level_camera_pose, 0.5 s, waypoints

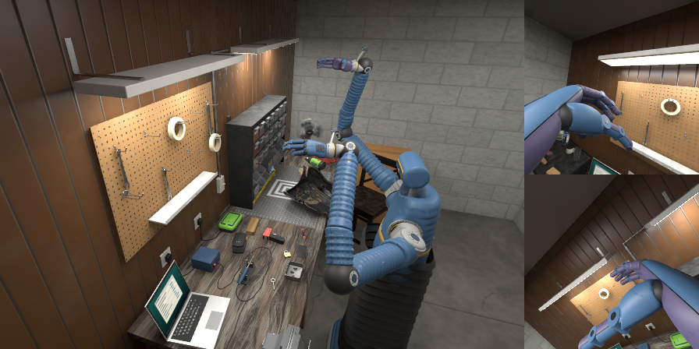R 356 217 1643, -63 5 -78, -78 -11 62, 116, tips 15 -27 139, 23 111 142, 6 111 142, -11 112 137. L 118 488 1162, -78 38 50, 62 49 61, 47, tips 15 -8 144, 24 -70 142, 6 -70 142, -9 -32 70. Camera 1331, 0 46 89, 100 -1 0
R589554661437505422422489562116t500500500i500500500m500500500r500500500 L530622540422538550562549561047t500500500i500500500m500500500r500500500

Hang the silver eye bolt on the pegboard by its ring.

L521652547425551542566560545031t500487501i499506499m500506499r500500499
